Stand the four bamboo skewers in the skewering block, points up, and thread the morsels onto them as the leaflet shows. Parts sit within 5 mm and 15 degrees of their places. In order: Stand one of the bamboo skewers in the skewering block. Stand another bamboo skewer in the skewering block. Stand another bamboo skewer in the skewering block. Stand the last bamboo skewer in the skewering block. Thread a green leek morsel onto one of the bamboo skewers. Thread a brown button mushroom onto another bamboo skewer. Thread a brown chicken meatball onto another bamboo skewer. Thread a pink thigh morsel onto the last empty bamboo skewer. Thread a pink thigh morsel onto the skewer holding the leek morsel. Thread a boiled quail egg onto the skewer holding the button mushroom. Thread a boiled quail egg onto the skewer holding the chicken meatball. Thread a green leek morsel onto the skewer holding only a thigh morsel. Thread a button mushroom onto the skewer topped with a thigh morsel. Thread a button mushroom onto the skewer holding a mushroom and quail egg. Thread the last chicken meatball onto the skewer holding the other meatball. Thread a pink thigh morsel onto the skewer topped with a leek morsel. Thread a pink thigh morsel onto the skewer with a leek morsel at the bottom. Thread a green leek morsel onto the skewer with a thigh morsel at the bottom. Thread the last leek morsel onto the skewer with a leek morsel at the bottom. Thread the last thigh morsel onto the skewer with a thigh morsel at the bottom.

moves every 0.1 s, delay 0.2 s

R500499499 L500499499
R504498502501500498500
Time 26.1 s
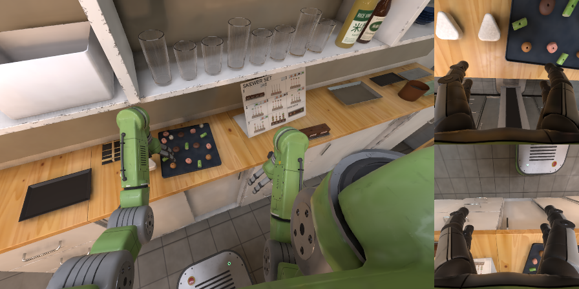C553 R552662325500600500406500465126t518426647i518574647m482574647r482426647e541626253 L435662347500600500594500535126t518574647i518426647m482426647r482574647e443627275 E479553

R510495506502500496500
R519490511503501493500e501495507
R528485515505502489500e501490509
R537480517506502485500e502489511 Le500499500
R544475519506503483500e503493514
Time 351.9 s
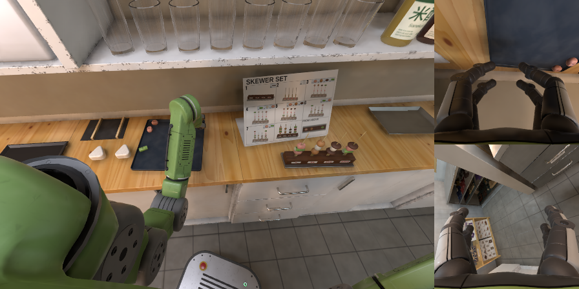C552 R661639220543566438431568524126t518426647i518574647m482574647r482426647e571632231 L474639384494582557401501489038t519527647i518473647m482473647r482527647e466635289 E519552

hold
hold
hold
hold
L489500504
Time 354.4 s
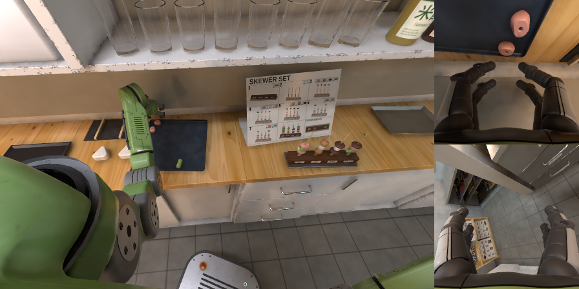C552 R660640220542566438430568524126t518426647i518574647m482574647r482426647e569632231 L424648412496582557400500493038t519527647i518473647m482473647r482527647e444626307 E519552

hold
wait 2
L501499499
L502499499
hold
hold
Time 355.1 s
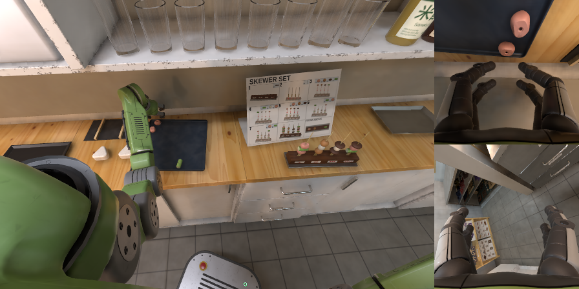C552 R660640220542566438430568524126t518426647i518574647m482574647r482426647e570632231 L424648412497582557400500494038t519527647i518473647m482473647r482527647e444626307 E519552

hold
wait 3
L500507500500496500500t500501500i500499500m500499500r500501500
L500516501500493500500
L501521501500493500500
L500519500501495500500t500497500i500504500m500504500r500497500
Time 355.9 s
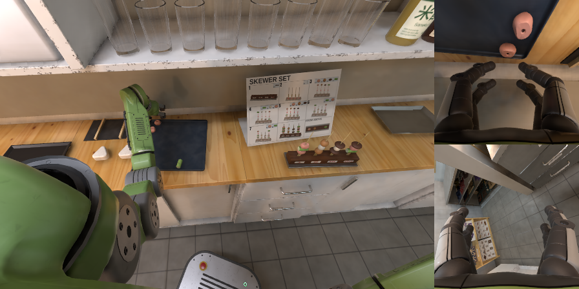C552 R660640220542566438430568524126t518426647i518574647m482574647r482426647e570632231 L425650412495582557400500491039t519528647i518473647m482472647r482527647e445626307 E519552

L500514499t500491500i500510500m500509500r500491500
L500509499t500488500i500513500m500513500r500488500
L500504499t500498499i500503499m500503499r500497499
Lt500497498i500507497m500506498r500495498
Lt500493497i500512495m500508496r500492496
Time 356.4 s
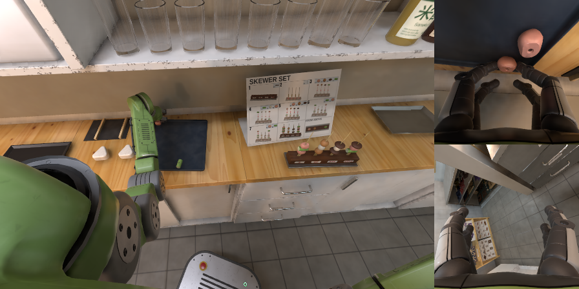C552 R660640220542566438430568524126t518426647i518574647m482574647r482426647e570632231 L424658413492582557401501485027t519521647i518478648m482481647r482519647e446628305 E519552

Lt500491497i500513495m500510496r500490496
Lt500490497i500513496m500509497r500491497
Li500513496
Lm500502500r500498500
hold
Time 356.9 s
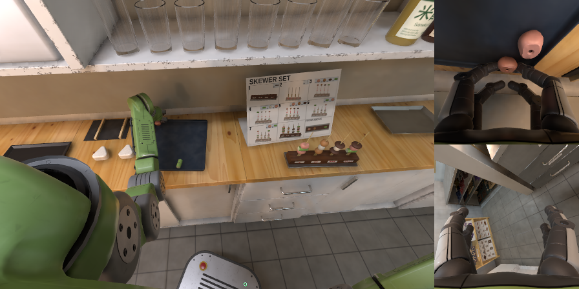C552 R660640220542566438430568524126t518426647i518574647m482574647r482426647e569632231 L424658413492582557401501485025t518521646i518480646m482491643r482509642e446628305 E519552

L500499499
L500489499
L503477498
L514472495500499501500
L529475491500498501500
L543480485500497500500
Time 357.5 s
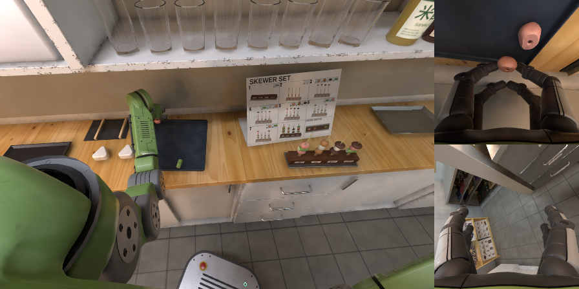C552 R660640220542566438430568524126t518426647i518574647m482574647r482426647e570632231 L426652412492582557401501485025t518521646i518480646m482492643r482508642e446628305 E519552

L552483481500496500500
L558486479499496500500
L560485479499496500500
L560485478500496499500
L560486477500496499500
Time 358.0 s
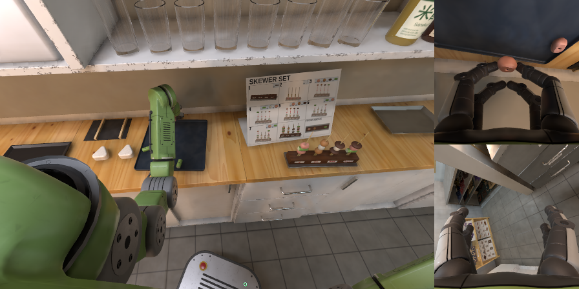C552 R660640220542566438430568524126t518426647i518574647m482574647r482426647e569632231 L450643404488582556402500479025t518521646i518480646m482492643r482508642e456630302 E519552

L560487477500496500500
L560486477500496500500
L560486476500497500500
L560486476500497500500
L559486477500496500500
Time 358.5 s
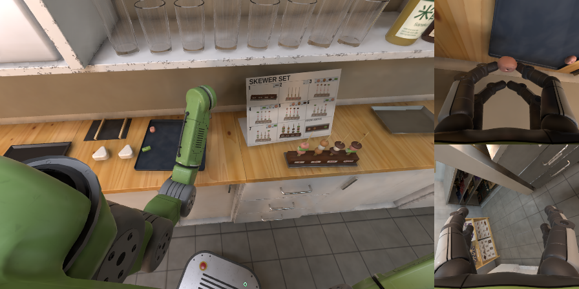C552 R660640220542566438430568524126t518426647i518574647m482574647r482426647e569632231 L481636392484581556404500472025t518521646i518480646m482492643r482508642e470629298 E519552

L559485477500496500500
L559483477500497499500
L558483477500497499500
L557480478500496500500
L557478479500496500500
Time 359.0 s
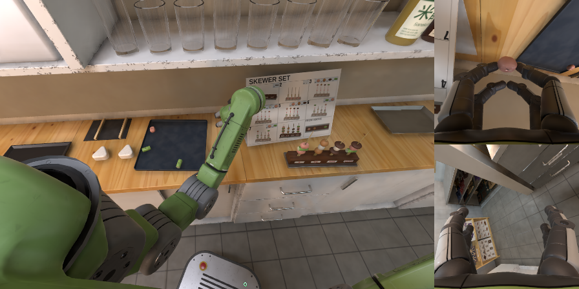C552 R660640220542566438430568524126t518426647i518574647m482574647r482426647e569632231 L512628380480581555406500466025t518521646i518480646m482492643r482508642e485624296 E519552

L556475481500496499500
L555472482499496499500
L553470482499496499500
L552469481500496499500
L546471481500497499500
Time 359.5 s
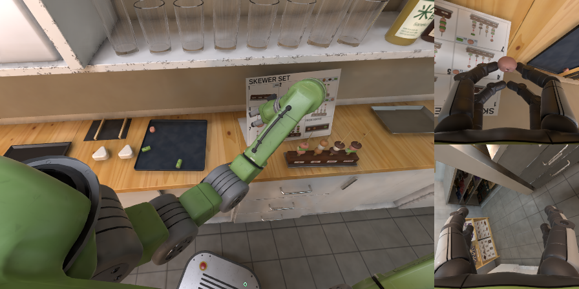C552 R660640220542566438430568524126t518426647i518574647m482574647r482426647e569632231 L542616370475581553409500458025t518521646i518480646m482492643r482508642e505609296 E519552

L540473482500497499500
L530477485499498499500
Re501501501 L521482488499498499500e514470496
Re501502501 L512488492e507478497
L506492495e504487498
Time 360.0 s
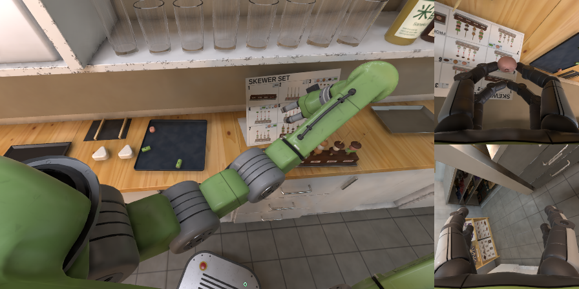C552 R659640220542566438430567524126t518426647i518574647m482574647r482426647e568632232 L564602361472582551412500453025t518521646i518480646m482492643r482508642e521589295 E519552

Re501500501 L502497497e502495499
hold
hold
hold
hold
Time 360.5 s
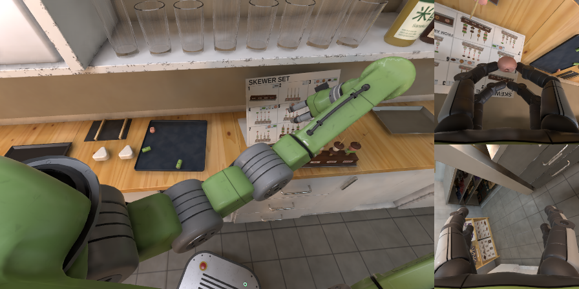C552 R660641220542566438430567524126t518426647i518574647m482574647r482426647e569633232 L567601360472582550412500452025t518521646i518480646m482492643r482508642e523583294 E519552

hold
L497499499
L496499499
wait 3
B503497498
B510490491
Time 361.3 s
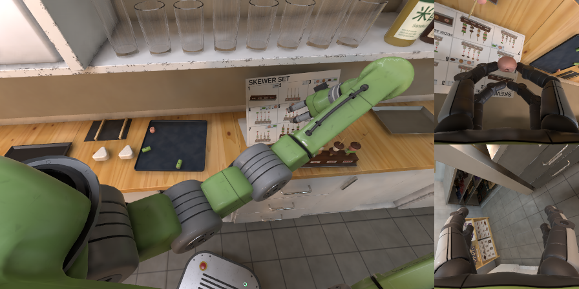C552 R660641220542566438430567524126t518426647i518574647m482574647r482426647e569633232 L567601360473582550412500452025t518521646i518480646m482492643r482508642e523583294 E519552

B520480481
B530470471
B538462464
B542458460
B543457459
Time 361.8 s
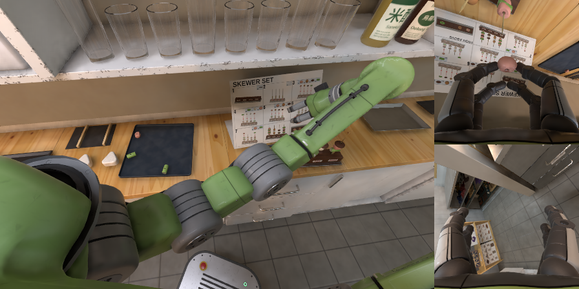C552 R661640220543566438431568524126t518426647i518574647m482574647r482426647e569633232 L568600360473582551412501452025t518521646i518480646m482492643r482508642e522583294 E520552

B540460462
B535465467
B527473474
B517484484
hold
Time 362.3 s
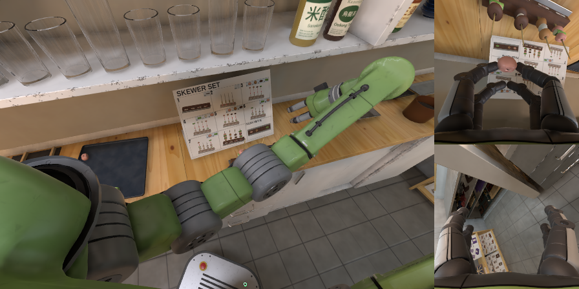C553 R659641219542566438430567524126t518426647i518574647m482574647r482426647e565633230 L566601359472582550412500452025t518521646i518480646m482492643r482508642e519583292 E519552

hold
hold
hold
hold
hold
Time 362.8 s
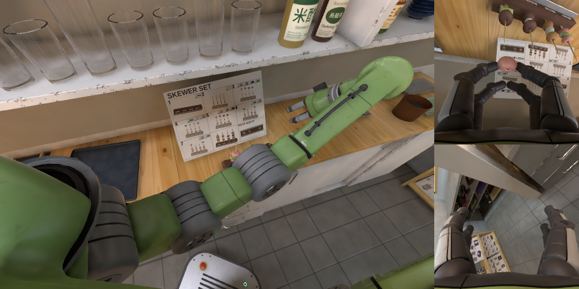C552 R660640220543566438431568524126t518426647i518574647m482574647r482426647e570633232 L566600360473582551412501452025t518521646i518480646m482492643r482508642e524583294 E519552

hold
hold
hold
hold
Re505506502 L499506498
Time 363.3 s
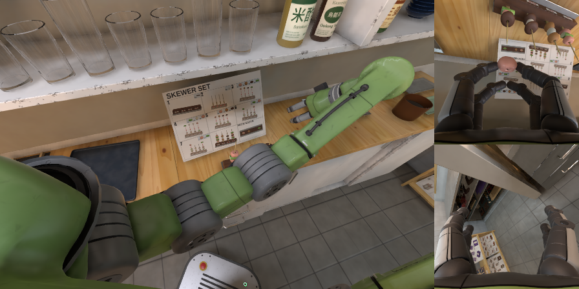C552 R659641220542566438430567524126t518426647i518574647m482574647r482426647e568633231 L566601360472582550412500452025t518521646i518480646m482492643r482508642e522583294 E519552

L502513497
L503516497
L502511498
L499509498
L498506498
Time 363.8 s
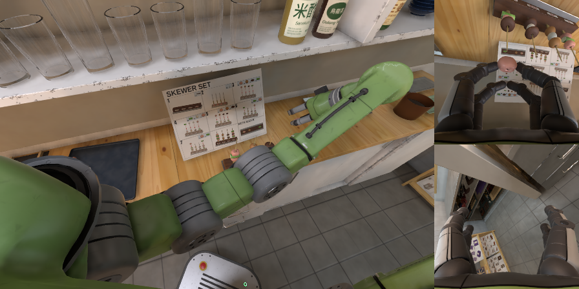C552 R660639220542566438430568524126t518426647i518574647m482574647r482426647e569633232 L568604359472582550412500452025t518521646i518480646m482492643r482508642e523584293 E519552

hold
hold
hold
L499499499
hold
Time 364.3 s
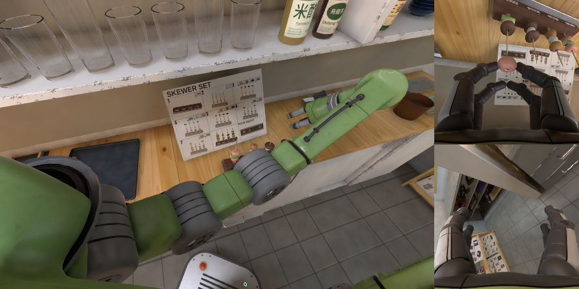C552 R660639220542566438430568524126t518426647i518574647m482574647r482426647e570633232 L568606359473582550412500452025t518521646i518480646m482492643r482508642e523587293 E519552

hold
Li499513497
hold
L498499499
Lt500491497i499513496
L497500501i499513495
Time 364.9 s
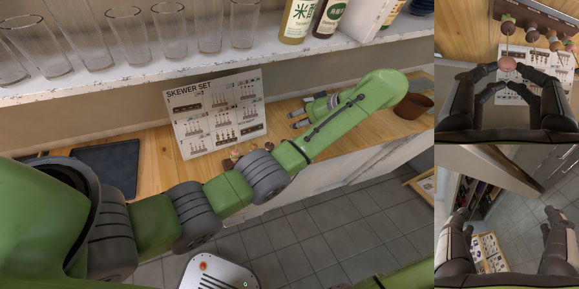C552 R660639220542566438430567524126t518426647i518574647m482574647r482426647e570633232 L568606359473582550412500452025t518521646i518479647m482492643r482508642e523587293 E519552

L496501503i499514495
L495502504i499513495
L496504503i499513496
L496506502
L497507501
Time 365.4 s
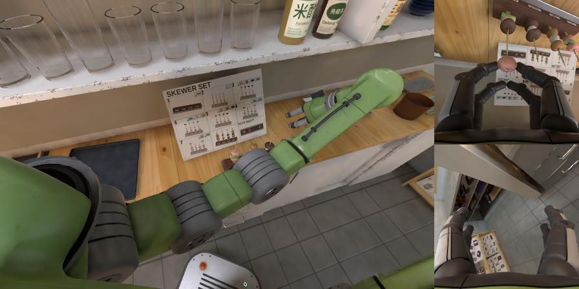C552 R660639220542566438430567524126t518426647i518574647m482574647r482426647e570633232 L567607360472582550412500452025t518521646i518480647m482492643r482508642e523588294 E519552

L498506500i499513496
L498505499i499513495
L498505499i499513495
L498504499i499513495
L498502499i499513496
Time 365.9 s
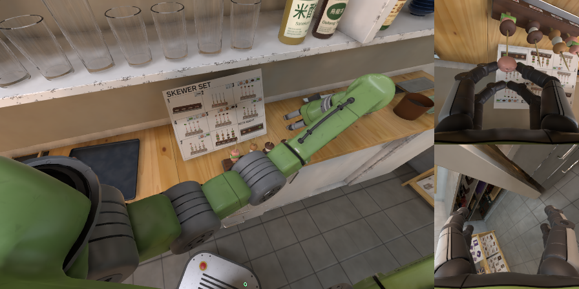C552 R660639220542566438430567524126t518426647i518574647m482574647r482426647e570633232 L567611361473582550412500452025t518521646i518480647m482492643r482508642e522590294 E519552

Li499513496
Li499513496
Li499513496
L499500499i499513496
L499506499i499513496
L498513499i499513496
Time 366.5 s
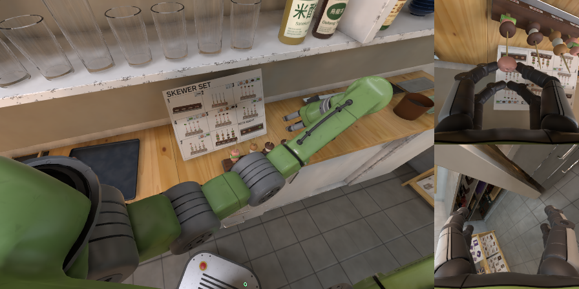C552 R660639220542566438430567524126t518426647i518574647m482574647r482426647e570633232 L567612361473582550412500452025t518521646i518479647m482492643r482508642e522591294 E519552

L498522498i499514496
L499528497i499514496
L499529497i499514496
L499526498t500493498i499510497
L499518498t500498499i500504499
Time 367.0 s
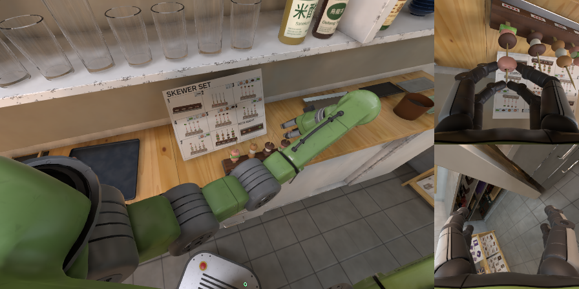C552 R660639220542566438430567524126t518426647i518574647m482574647r482426647e570633232 L567622360472582550412500452025t518521646i518480647m482492643r482508642e521597293 E519552

L499510499t500501500i500499500m500499500r500501500
L498504499t500501500i500499500m500498500r500502500
Lt500502500i500498500m500497500r500503500
Lt500502500i500498500m500497500r500503500
Lt500506500i500495499m500491501r500509501
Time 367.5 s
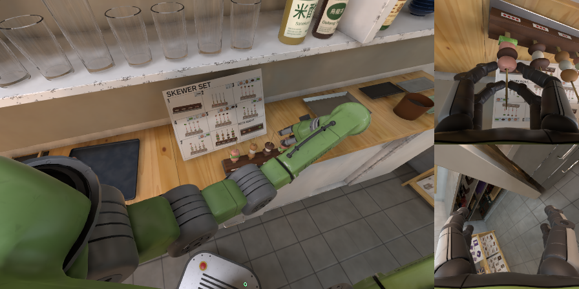C552 R660639220542566438430567524126t518426647i518574647m482574647r482426647e570633232 L567630360472582550412500452029t518522646i518478647m482491643r482509642e520602292 E519552

Li500494500m500485503r500514503
Lt500503500m500485503r500514503
Lr500510503
L500499497i500499500m500494502r500506502
L504495489m500497501
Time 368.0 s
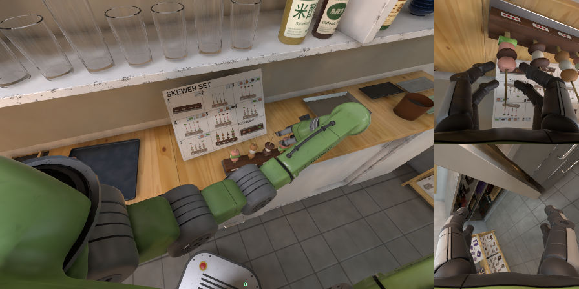C552 R660639220542566438430567524126t518426647i518574647m482574647r482426647e570633232 L567629360473582550412500452040t518528646i518472647m482476645r482524645e520602292 E519552

L510492480500501500500t500498500i500504499m500502500r500498500
L514490469500503498500t500496501i500505500m500504500r500496500
L514489461501506497500
L506491460501508495500t500499500i500503500m500503500r500497500
L495495463501511494500t500494498i500509498m500509498r500491498
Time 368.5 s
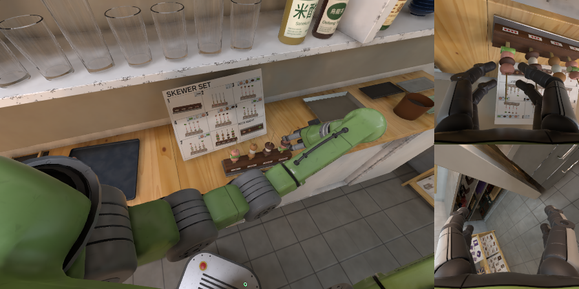C552 R660639220542566438430567524126t518426647i518574647m482574647r482426647e569633232 L572626350476582551411502455035t518526647i518475647m482475646r482525647e521601288 E519552

L477500467501512493500t500499500i500501500m500501500r500499500
L462504472501512492500i500499500m500499500r500502500
L448507479500511493500m500496501r500504501
L439508485498509494500
Re501501500 L434509490497506495500e440524487
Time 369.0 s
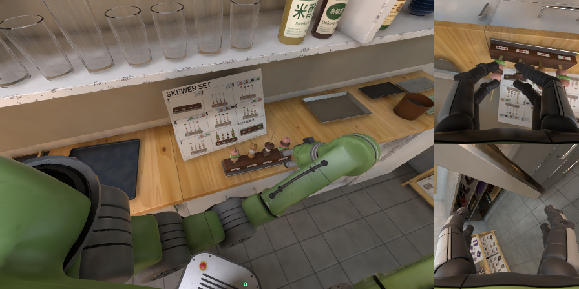C552 R660639220542566438430567524126t518426647i518574647m482574647r482426647e569633232 L563626333498582556404515475029t518523647i518478646m482478646r482522646e508616276 E519552

L433510495497504496500e441519486
L432510500497503497500e445517486
L432510503497503498500e449516486
Re499498500 L432511507497503498500
L432512510497503499500
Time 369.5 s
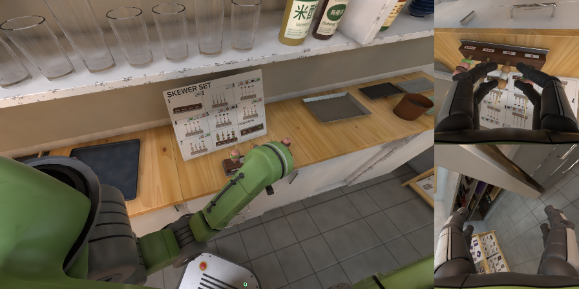C552 R660639220542566438430567524126t518426647i518574647m482574647r482426647e570633232 L530631330512584552404523485031t518523647i518477647m482477647r482523647e478630269 E519552

L433512514498502500500
L436512517499502501500
L438512520499502501500
L440511522499502501500
L440510521500502501500
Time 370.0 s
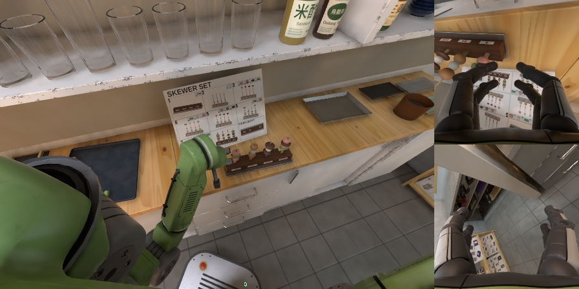C552 R660639220542566438430567524126t518426647i518574647m482574647r482426647e570632232 L497636337517586548404525490031t518523647i518477647m482477647r482523647e460637261 E519552

L439509519501502501500
L436508514502503501500
L434507509503503502500
L432506502503503503500
L432505494503504504500
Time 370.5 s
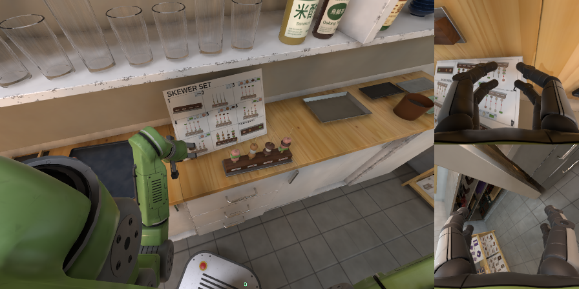C552 R660639220542566438430567524126t518426647i518574647m482574647r482426647e570632232 L466641346520585548403525496031t518523647i518477647m482477647r482523647e457639259 E519552

L433505486503504505500
L435504479503503506500
L437502472503503507500
L440502468503504508500
L442501465503504508500
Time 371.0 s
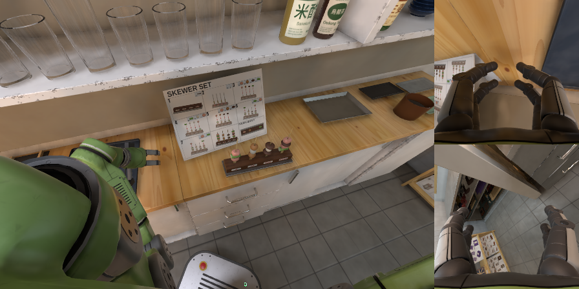C552 R660639220542566438430568524126t518426647i518574647m482574647r482426647e570632232 L432643341518584552402518504031t518523647i518477647m482477647r482523647e456638259 E519552

L443500465503503508500
L448500465502503507500
L454500467502503507500
L464502472501502506500
L474504478501501504500
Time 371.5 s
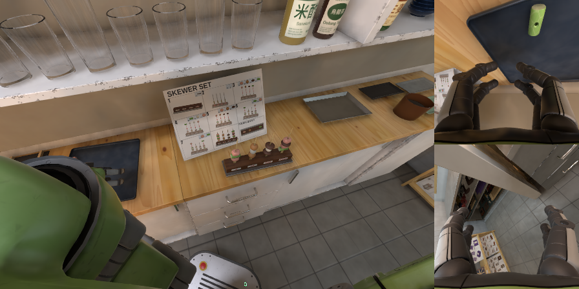C552 R660639220542566438430568524126t518426647i518574647m482574647r482426647e570632232 L404644323512582556401506512031t518523647i518477647m482477647r482523647e454635259 E519552

L486508487
L494509494500500502500
L498506499
hold
hold
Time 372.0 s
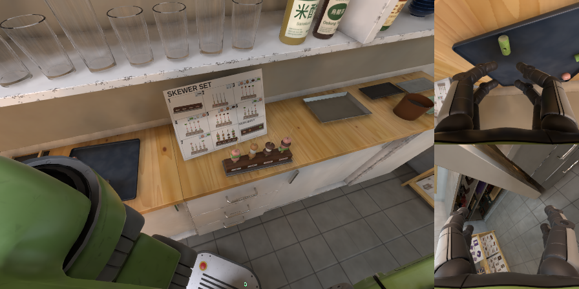C552 R660639220542566438430568524126t518426647i518574647m482574647r482426647e571632232 L394647316508582557401500515031t518523647i518477647m482477647r482523647e451634259 E519552

hold
hold
L500500499
hold
L501500499
hold
L500500500
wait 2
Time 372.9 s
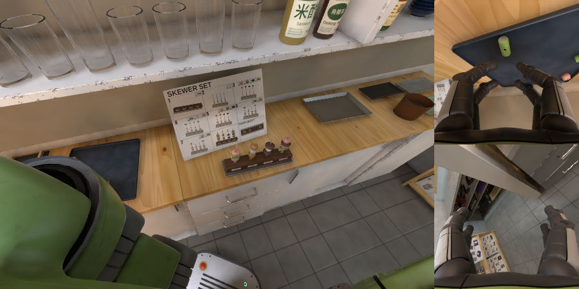C552 R660639220542566438430568524126t518426647i518574647m482574647r482426647e570632232 L395647316508582557401500514031t518523647i518477647m482477647r482523647e452635259 E519552

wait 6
L492500503500503499500
L483500507500506499500
L471501512500509499500
L463502516501512499500
L457501519502515499500
L454500519502517499500
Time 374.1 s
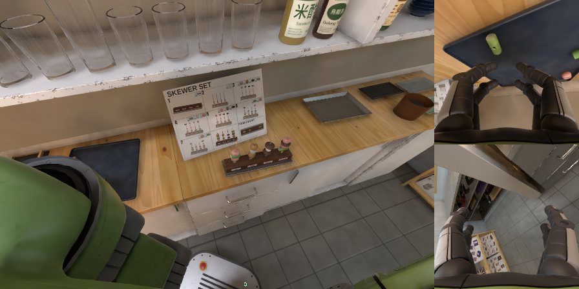C552 R660639220542566438430567524126t518426647i518574647m482574647r482426647e570632232 L388647319514582556402501522031t518523647i518477647m482477647r482523647e443633262 E519552

L453499518502519500500
L454499516502520501500
L459499512502521503500
L466497506501521504500
L479492498500518504500
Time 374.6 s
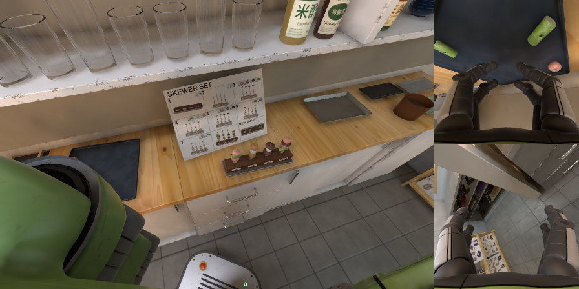C552 R660639220542566438430568524126t518426647i518574647m482574647r482426647e571632232 L366648329533580550415503552031t518523647i518477647m482477647r482523647e414619272 E519552

L490489492499515503500
L498493490498511502500
L502498492499507501500
L502504495499503501500e500495500
L501506498e501498500
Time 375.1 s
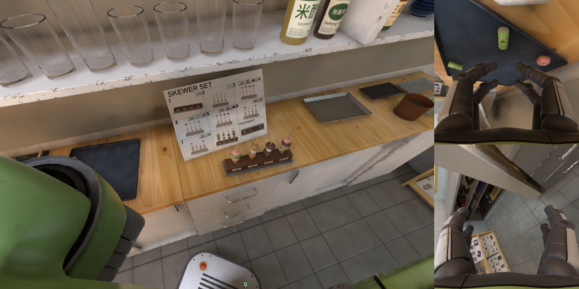C552 R660639220542566438430568524126t518426647i518574647m482574647r482426647e571632232 L356645328544581538435500576031t518523647i518477647m482477647r482523647e400602278 E519552

L500504500e501500500
hold
hold
L501499499
hold
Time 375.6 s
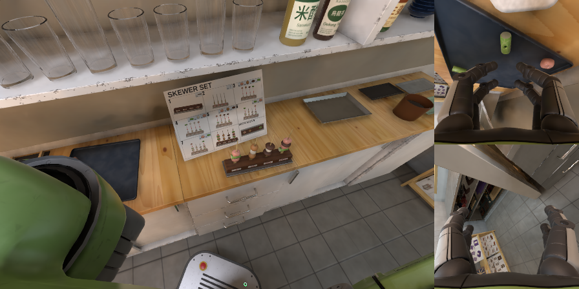C552 R660639220542566438430568524126t518426647i518574647m482574647r482426647e571633232 L356648327545582536437500578031t518523647i518477647m482477647r482523647e400602278 E519552

hold
L501499499
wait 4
L501499499
hold
hold
L500508497
L500516495
L500520495
L500518497501501500500t500497500i500503500m500503500r500497500
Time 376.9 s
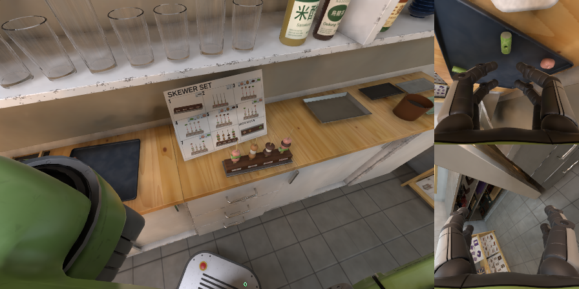C552 R660639220542566438430568524126t518426647i518574647m482574647r482426647e571633232 L356649327545582536437500578031t518523647i518477647m482477647r482523647e401603278 E519552

L500514499t500491500i500508500m500508500r500492500
L500508499t500488500i500512500m500512500r500488500
L500503499t500496499i500505499m500505499r500495499
Lt500493497i500510496m500510496r500490496
Lt500491496i500514495m500512495r500488495
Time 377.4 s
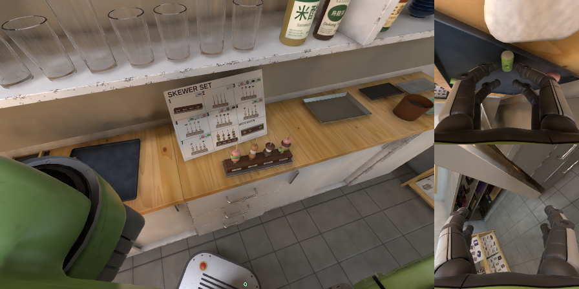C552 R660639220542566438430568524126t518426647i518574647m482574647r482426647e571633232 L356657326545582536438500578017t518516647i518483647m482483647r482517647e400607277 E519552

Li500512496
Lt500492497i500510496m500505498r500495498
Lt500491497i500512496m500504499r500496499
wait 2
L505494501r500496498
L510488502
